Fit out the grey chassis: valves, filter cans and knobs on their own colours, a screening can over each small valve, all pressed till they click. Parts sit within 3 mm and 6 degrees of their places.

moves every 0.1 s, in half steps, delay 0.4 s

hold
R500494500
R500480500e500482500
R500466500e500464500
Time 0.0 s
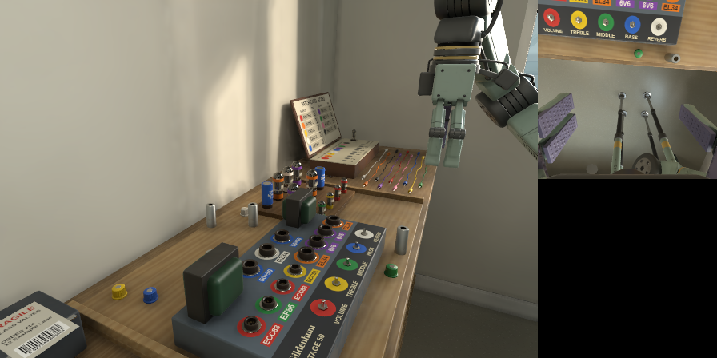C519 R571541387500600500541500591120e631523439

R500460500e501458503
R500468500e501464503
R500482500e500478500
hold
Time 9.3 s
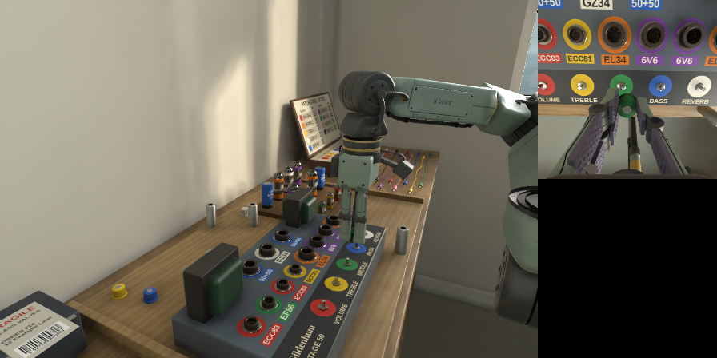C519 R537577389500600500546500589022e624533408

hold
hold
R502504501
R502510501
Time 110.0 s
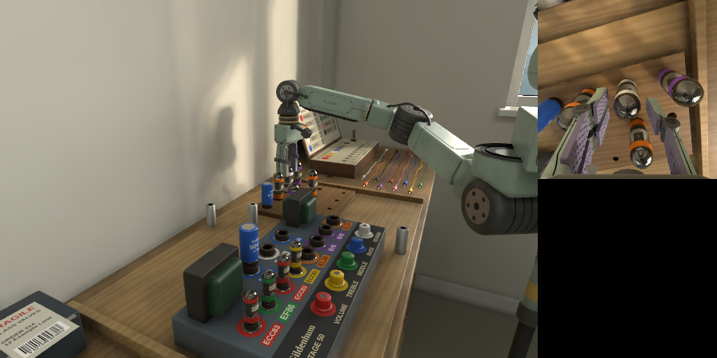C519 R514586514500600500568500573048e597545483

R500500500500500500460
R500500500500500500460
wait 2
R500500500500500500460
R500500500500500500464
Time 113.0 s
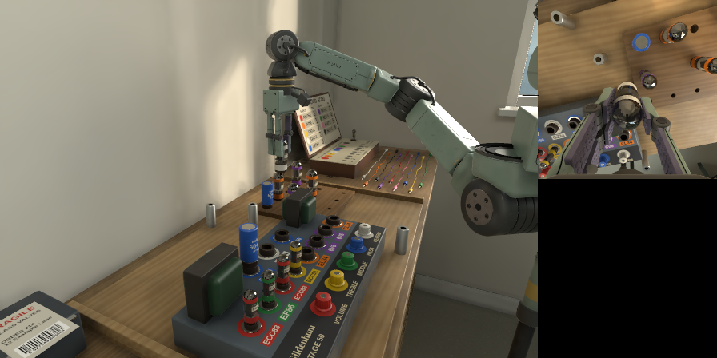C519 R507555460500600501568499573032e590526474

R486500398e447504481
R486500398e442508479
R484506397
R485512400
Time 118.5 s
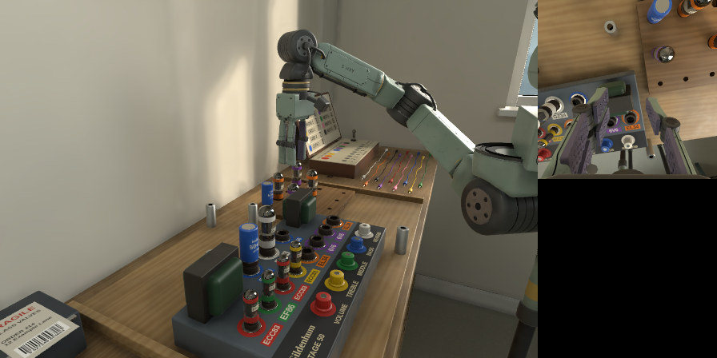C519 R515556451500600500564500577048e594531477

R532514601503496499500e536504503
R530516596e532490497
R529522589500498500500e526502500
R527534584500496500500
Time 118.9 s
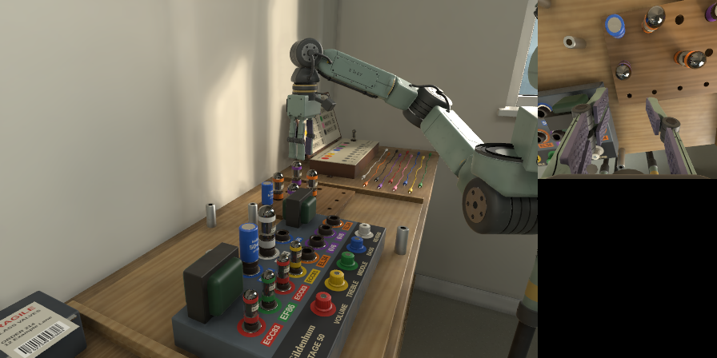C519 R523559473500600499561501579048e606533479

R517544560
R510548533
R503540512
R501530503502500501500
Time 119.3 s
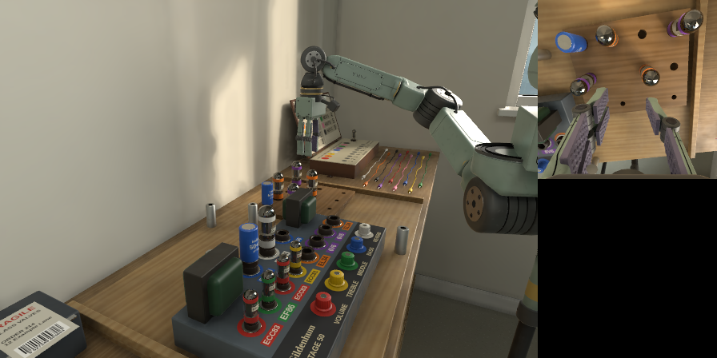C519 R530563495500600499559501580048e613534480

hold
R500504500
R500500500
hold
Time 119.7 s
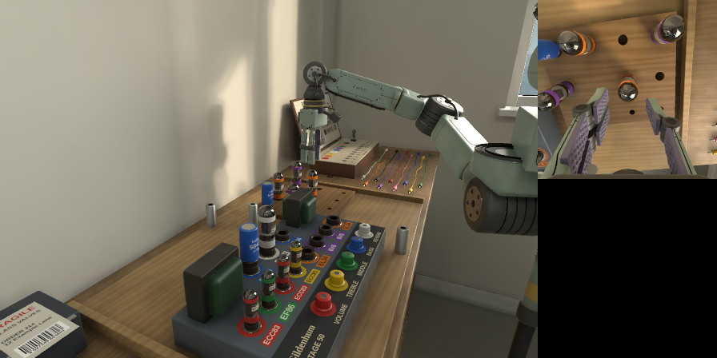C519 R533573504500600499558500581048e616540482

R501504498
R503524499
R503548499
R500558500
R500556500
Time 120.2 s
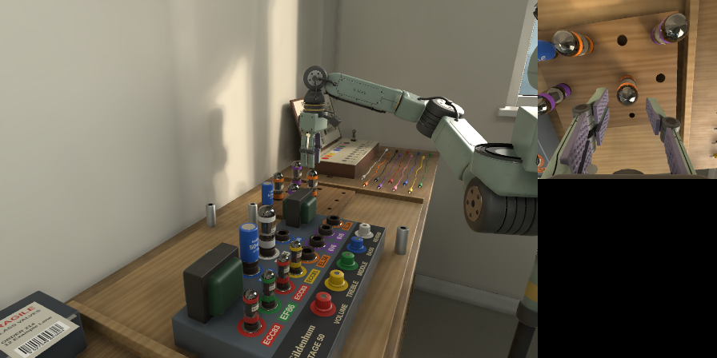C519 R533575504500600500558500581048e616540482

R500540500
R500520500
R500508500
hold
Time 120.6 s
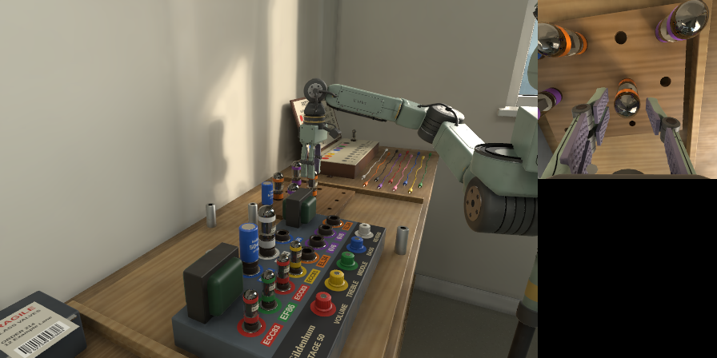C519 R533585504500600500558500581048e618545483

hold
R500500500500500500460
R500500500500500500460
R500500500500500500460
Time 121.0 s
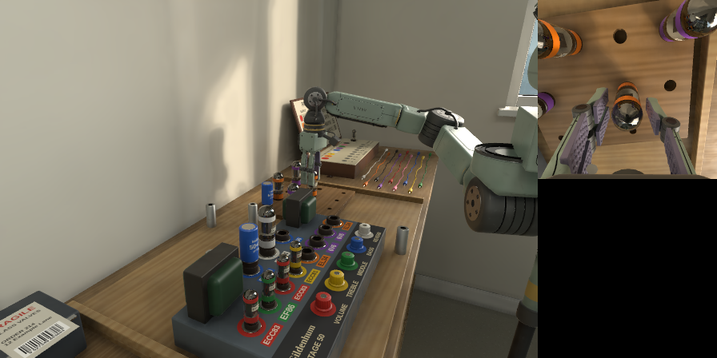C519 R533589504500600500558500581048e619548484

R500500500500500500460
hold
hold
hold
hold
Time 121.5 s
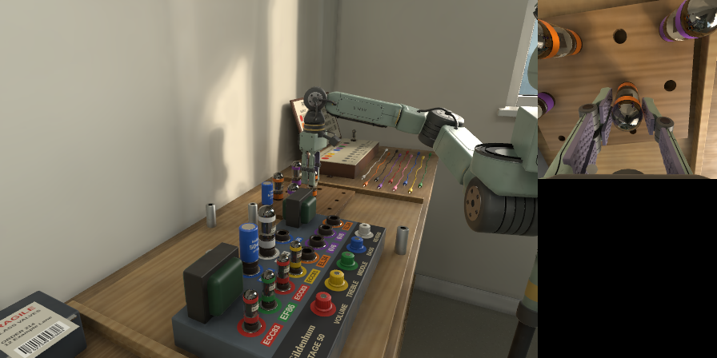C519 R533589504500600500558500581034e619548484

R500492500
R500476500
R501452498
R500426496
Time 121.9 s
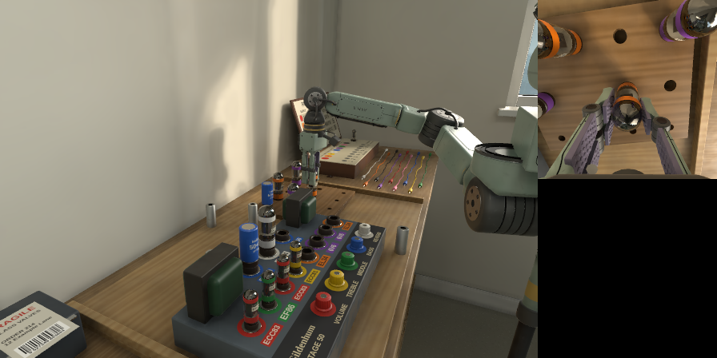C519 R533589504500600500558500581032e619548484

R496408483
R494406463
R491418440
R488436418
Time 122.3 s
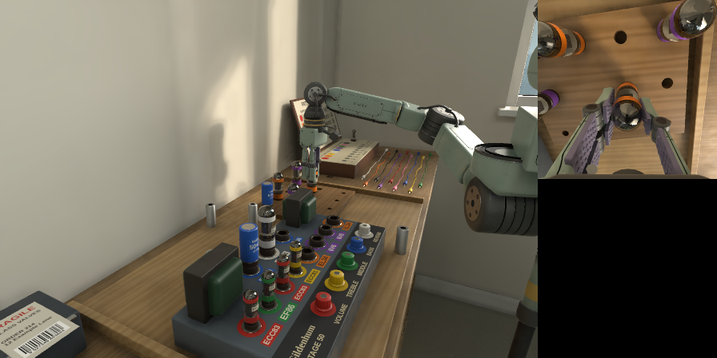C519 R533584504500600500558500581032e618545483

R486454407
R486468398
R487480396e488472488
R484484392e484470486
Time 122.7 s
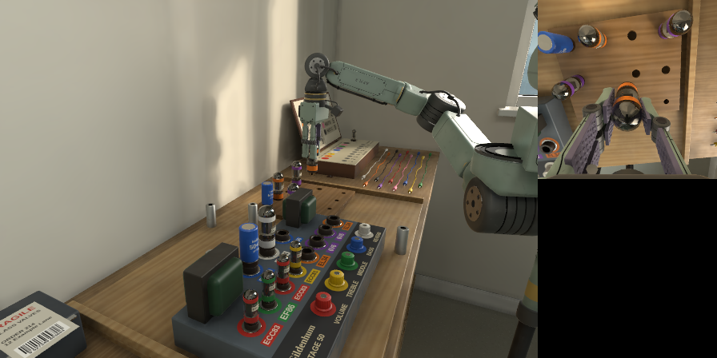C519 R532564496500600500558500581032e615535480

R485488395e480474487
R484490392
R485490393
R484488392
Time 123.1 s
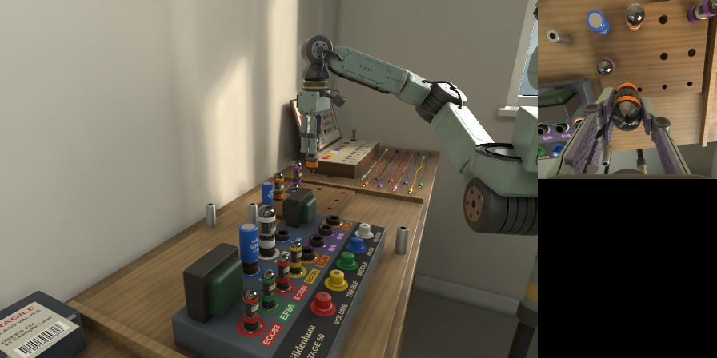C519 R529556474500600501558499581032e613528478

R485488393e448492490
R484490392e439494489
R483492394e434496486
R485492395e427496481
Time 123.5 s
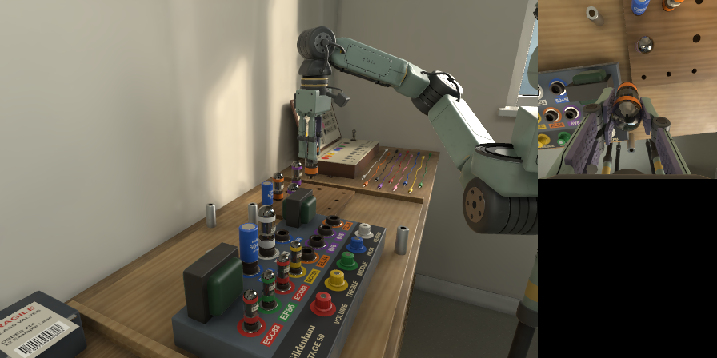C519 R525554450500600501558500581032e607523474

R485498393e421504481
R486508398e421506476
R485526404e431506474
R488546416e431524483
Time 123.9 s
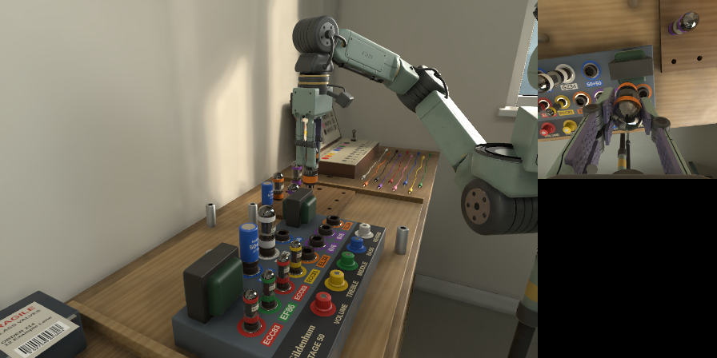C519 R522552427500600501558500581032e595520471

R491558440e444534493
R494564465
R497556486
R501540498
